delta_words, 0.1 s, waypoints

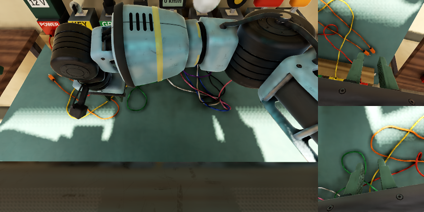R -136 380 247, 2 98 21, -100 0 8, 27. L -401 260 250, 1 95 31, -100 1 2, 27. Base. Head 0 60. Camera 460, 0 87 50, 100 0 0

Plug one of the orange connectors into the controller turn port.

R left 5 down 38 near 1 L right 1 B500500500 E504499
